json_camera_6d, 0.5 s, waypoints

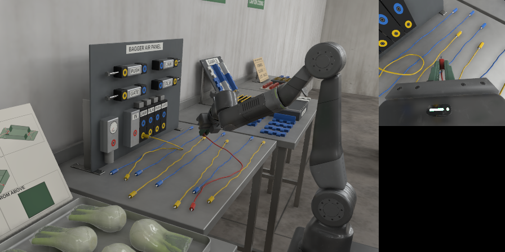R 58 25 1464, -31 46 83, 92 -6 38, 12. Base. Camera 538, 6 -95 -29
{"arm": {"position": [0.058, 0.025, 1.464], "rotation": [-0.224, -0.884, 0.410, 0.923, -0.058, 0.380], "gripper": 0.012}, "base": [0.000, 0.000, 0.000]}

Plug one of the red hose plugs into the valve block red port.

{"arm": {"position": [-0.106, 0.021, 1.364], "rotation": [-0.531, -0.830, 0.172, 0.575, -0.204, 0.792], "gripper": 0.000}, "base": [0.000, 0.000, 0.000]}
